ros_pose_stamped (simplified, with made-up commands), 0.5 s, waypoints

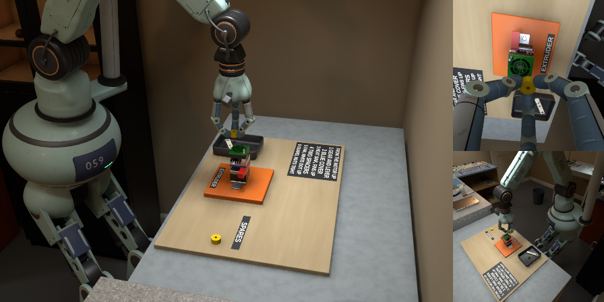R 440 139 165, 1 -1 -100, -100 -1 -1, 16, tips 0 -17 146, 14 8 146, -13 8 146. Base. Camera 1110 -698 717, -56 67 -49, 78 63 -3
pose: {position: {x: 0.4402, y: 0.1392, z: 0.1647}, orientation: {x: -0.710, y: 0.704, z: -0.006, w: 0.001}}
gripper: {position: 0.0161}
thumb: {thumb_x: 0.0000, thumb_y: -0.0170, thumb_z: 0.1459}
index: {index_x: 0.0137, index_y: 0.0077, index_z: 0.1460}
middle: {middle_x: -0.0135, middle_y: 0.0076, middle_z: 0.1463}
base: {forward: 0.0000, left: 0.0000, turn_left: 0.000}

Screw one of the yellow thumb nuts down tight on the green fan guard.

pose: {position: {x: 0.4362, y: 0.1464, z: 0.1536}, orientation: {x: -0.737, y: 0.676, z: -0.002, w: 0.003}}
gripper: {position: 0.0011}
thumb: {thumb_x: 0.0000, thumb_y: -0.0069, thumb_z: 0.1409}
index: {index_x: 0.0015, index_y: 0.0000, index_z: 0.1390}
middle: {middle_x: -0.0005, middle_y: -0.0001, middle_z: 0.1395}
base: {forward: -0.0001, left: 0.0001, turn_left: 0.000}
